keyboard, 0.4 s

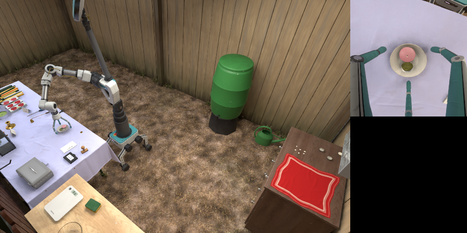R -1141 1525 1474, 0 100 0, 63 0 -78, 143, tips 0 -78 199, 67 39 199, -67 39 199. Base. Camera 2292, 0 68 73, 100 0 0

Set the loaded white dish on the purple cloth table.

> r69 z17 thumb 0 -4 0 index 3 1 0 middle -4 1 0
